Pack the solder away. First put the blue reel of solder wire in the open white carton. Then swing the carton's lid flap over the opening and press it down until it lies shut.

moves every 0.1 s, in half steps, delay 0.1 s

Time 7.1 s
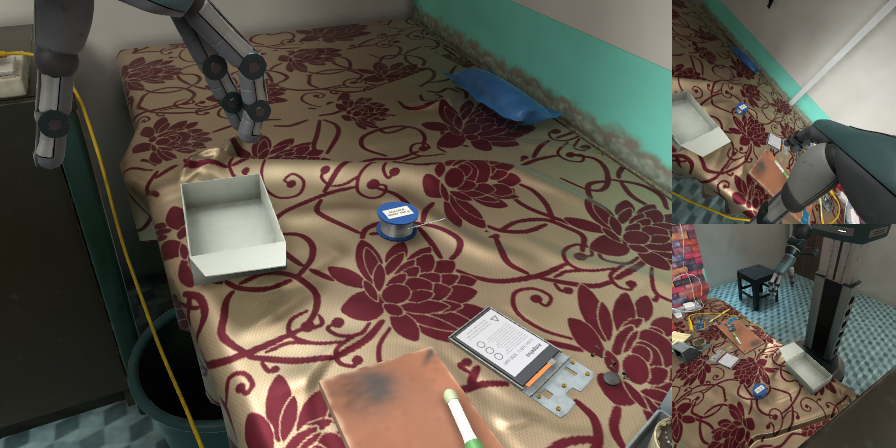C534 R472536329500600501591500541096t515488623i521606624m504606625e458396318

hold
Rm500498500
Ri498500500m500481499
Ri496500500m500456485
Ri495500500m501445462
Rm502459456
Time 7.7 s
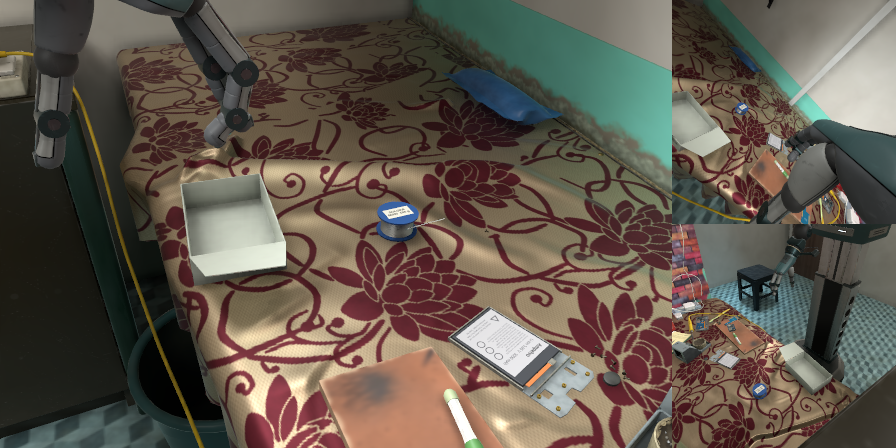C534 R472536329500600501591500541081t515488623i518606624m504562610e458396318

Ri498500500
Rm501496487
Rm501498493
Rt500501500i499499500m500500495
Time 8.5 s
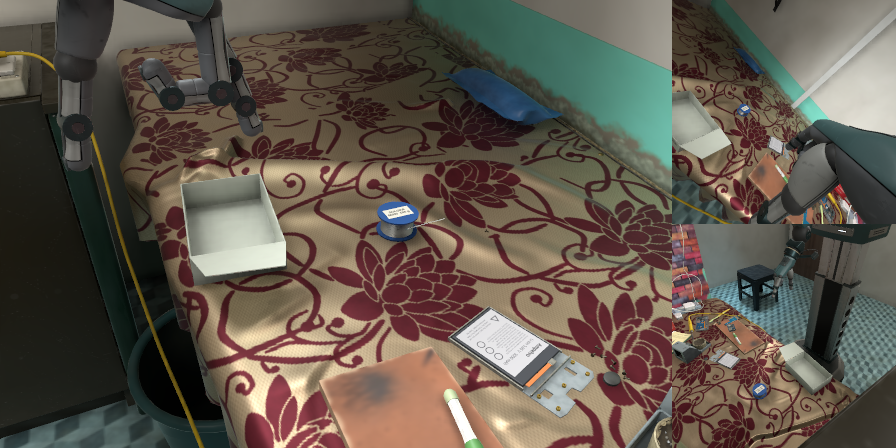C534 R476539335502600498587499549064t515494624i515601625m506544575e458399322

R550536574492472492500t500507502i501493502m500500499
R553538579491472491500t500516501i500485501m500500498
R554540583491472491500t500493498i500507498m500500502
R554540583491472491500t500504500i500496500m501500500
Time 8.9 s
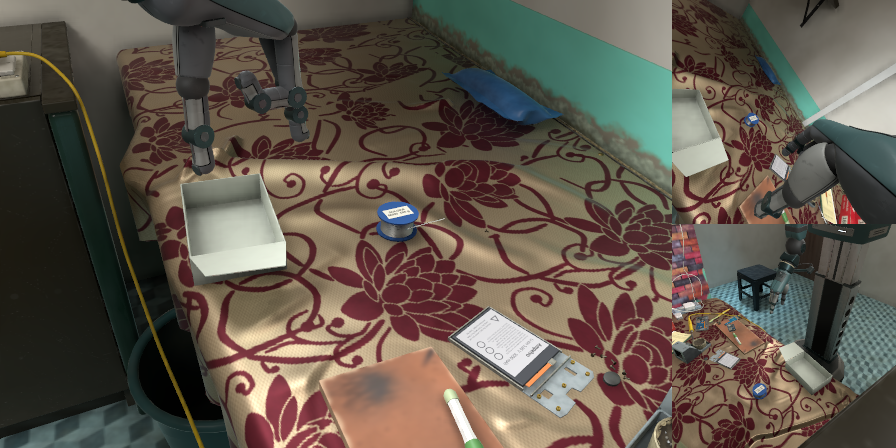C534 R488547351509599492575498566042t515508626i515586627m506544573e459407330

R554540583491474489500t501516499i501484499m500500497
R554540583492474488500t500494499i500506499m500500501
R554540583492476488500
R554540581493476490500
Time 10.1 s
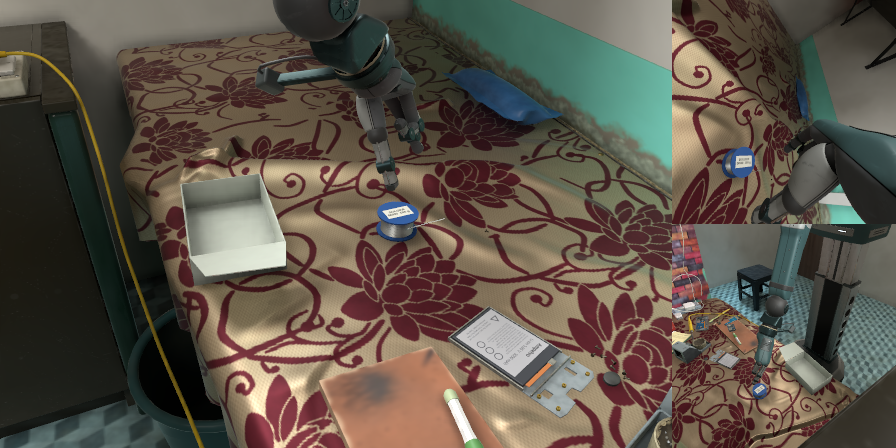C534 R522579399533593485539501592057t515498625i515596626m506544574e460455346

R513534520
hold
hold
hold
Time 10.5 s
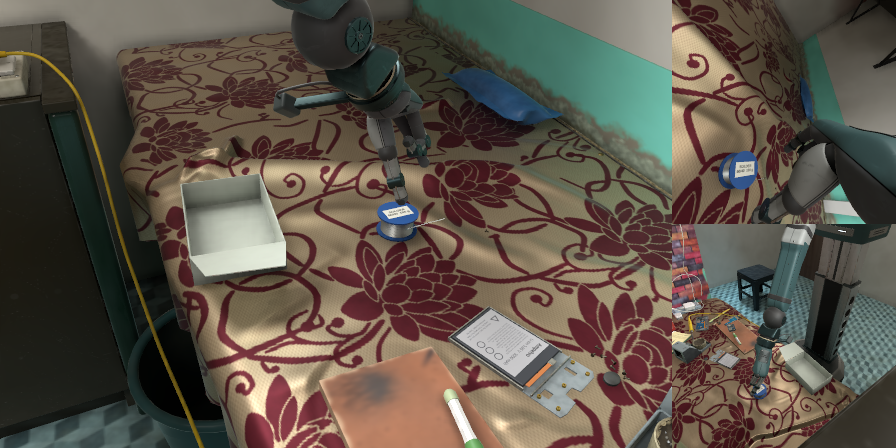C534 R524583401533593486538500592057t515498625i515596626m506544574e459463345

R498504501
R493520503t500503500i500497500
R486538504500498500500
R486552504i500497500
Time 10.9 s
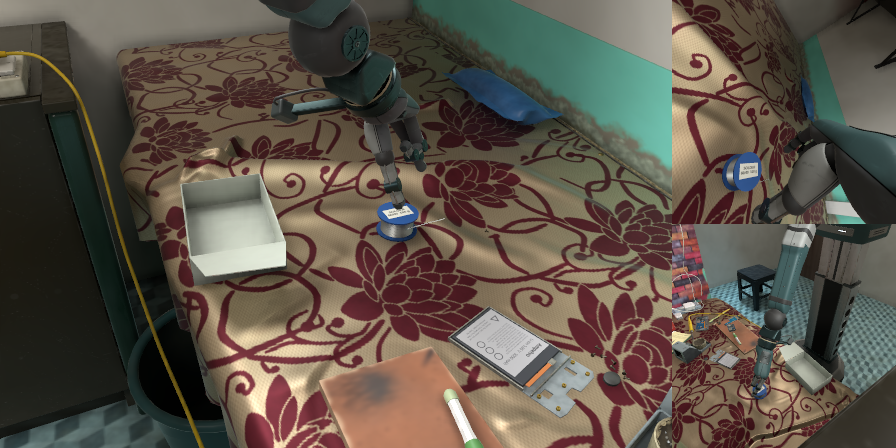C534 R522587402533593486538500593054t516500625i515593626m506544574e457467345

R488558503500498500500t500503500i500497500
R492554501
R496544502t499500500i500501500
R500524500t500502500i500497500m500500499
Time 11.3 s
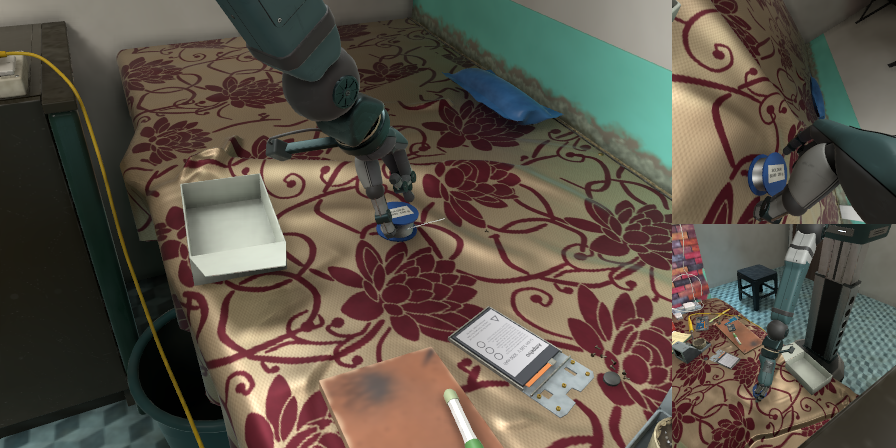C534 R521599403533593486537500593050t515502625i515591626m506544574e453482343

R500508500i500499500m500499500
Rt500501500m500500499
Rm500500501
Rt500501500i500498500m500500499
Rt500508500i500491500m500500501
Rt500509500i500490500
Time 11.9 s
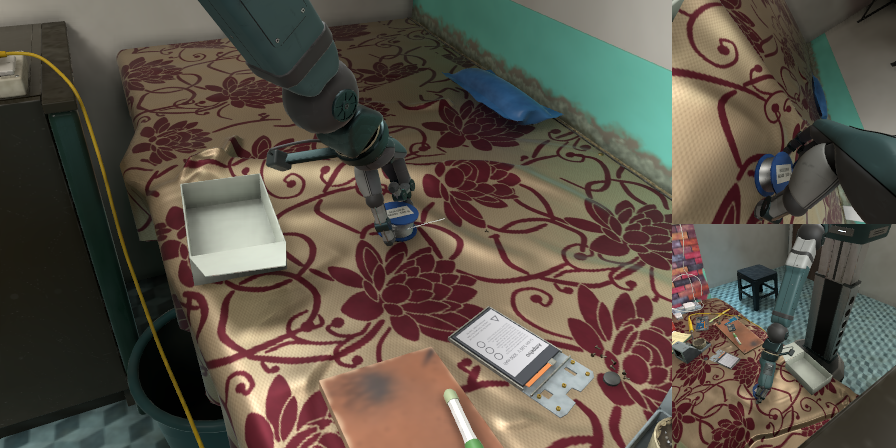C534 R521600403533593487537500593047t515504625i515589626m506543574e453483342

Rt500509499i500490499
Rt500509499i500489499
Rt500509500i500493500
Rt500509500i500496500
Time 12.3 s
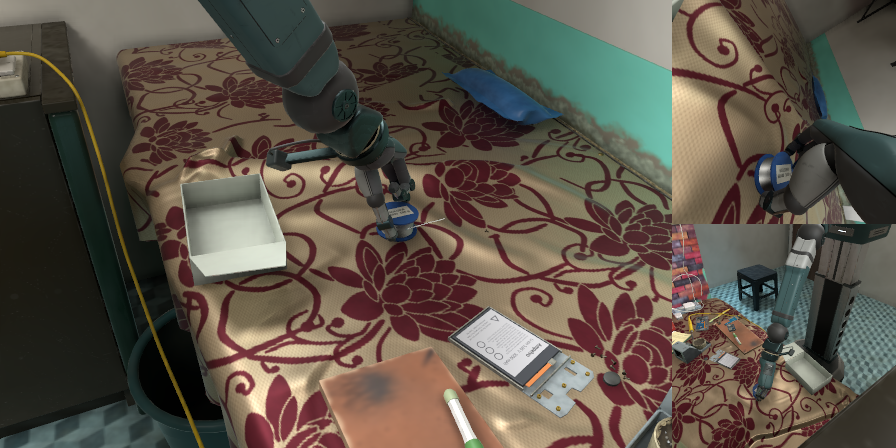C534 R521600403534593487537500593029t515515624i515575625m506544575e453483342

Rt500497500
Rt500500499i500495499m500500499
Rt500504499i500491499m500500497
Rt501510499i501490499
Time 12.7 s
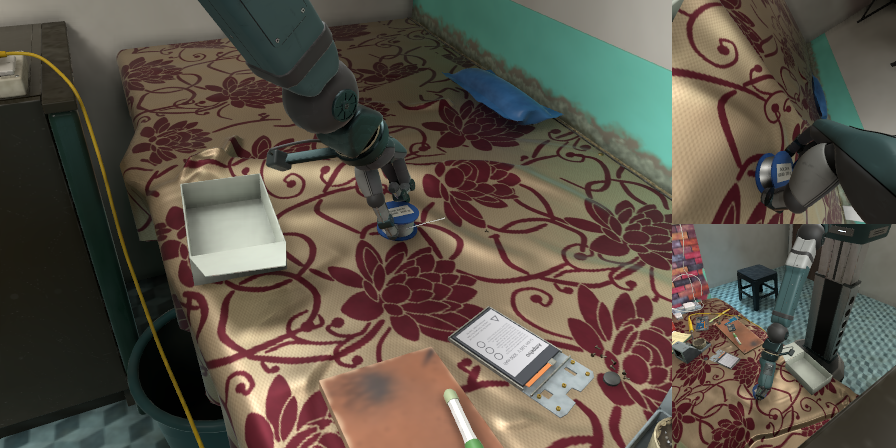C534 R521600403534593487537500593027t515516624i515573625m506543574e453483342

Rm500500497
Rt500512499i501490498m500500497
Rm500500497
Rm500500497
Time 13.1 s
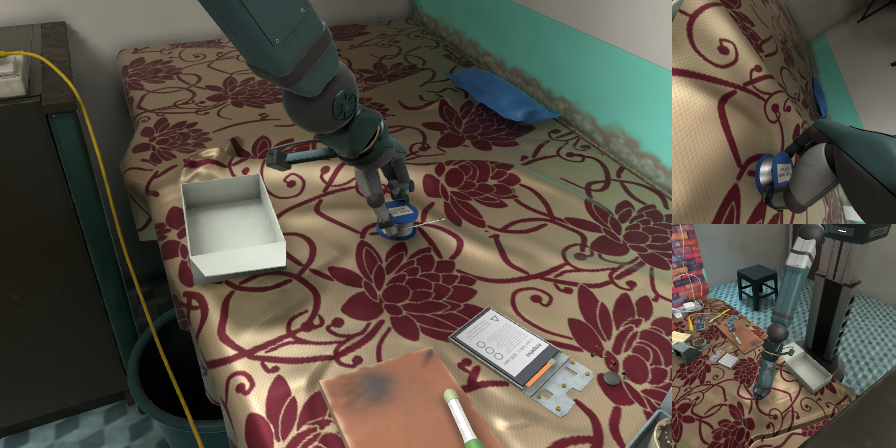C534 R521600403534593487537500593024t515519624i515571625m506544569e453483342

R500496500t500509499m500500497
R500478500i501491498m500500497
R497456499t500508499m500500497
R486432498501498497500t501507499i501492499m500500497
R470420496500496500500
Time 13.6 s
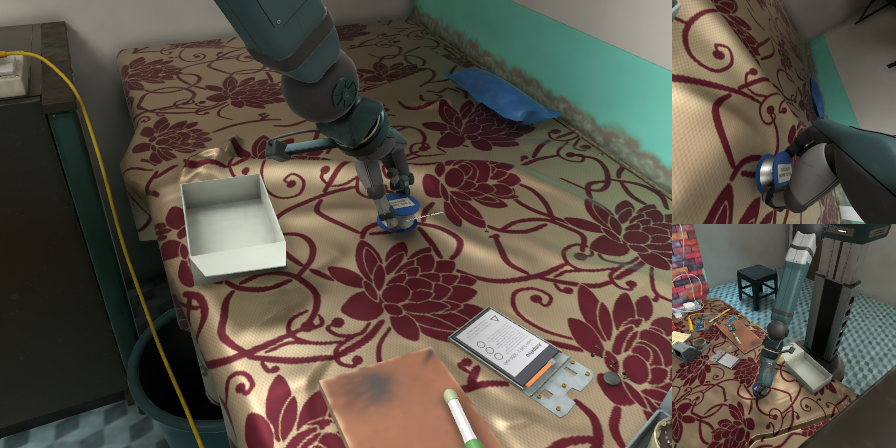C534 R520594403534593487537500593024t515519624i515571625m506544565e456470346

R444430492498494501500t500507499m500501498
R419448490498490501500i501492499
R403472489500488500500t500506499
R398490486500488500500
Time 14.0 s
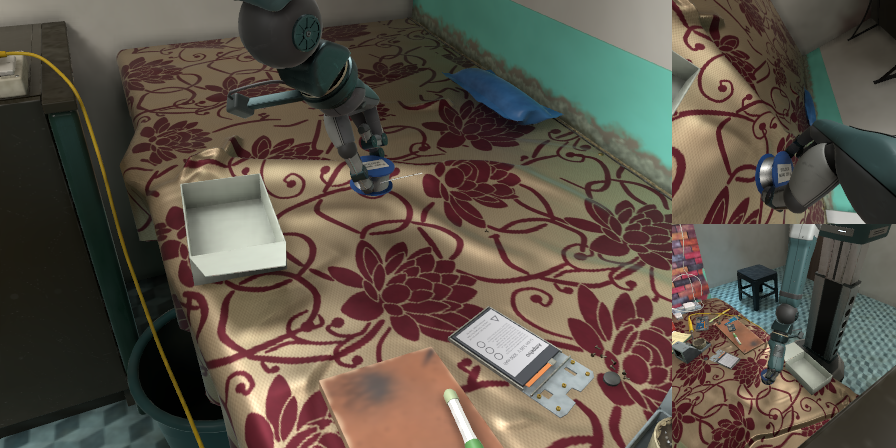C534 R506580401536593489531499595025t515518624i516572626m506545563e455449351

R395500485498488501500
R396500487498486501500i500494498m500500501
R395500490498484501500
R395502490500484500500i500494499
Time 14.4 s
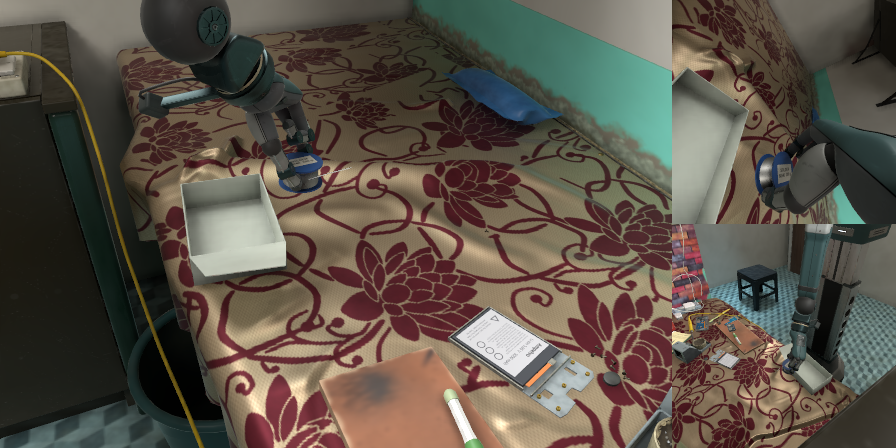C534 R484580398536593493521500598025t515518624i515571625m506545564e448444357

R403504489500486500500
R414510490499486503500
R440524494498490501500
R468534497500494500500
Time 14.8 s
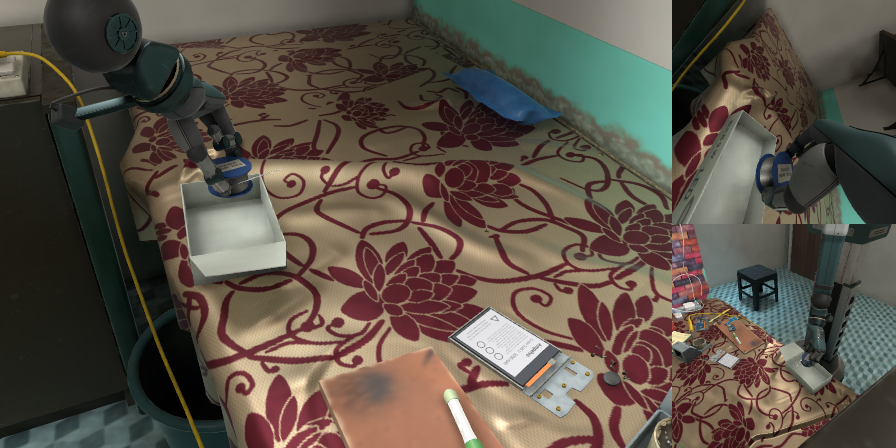C534 R464581396537593496511500599025t515518624i515572625m506545564e441444362

R487524499
hold
hold
hold
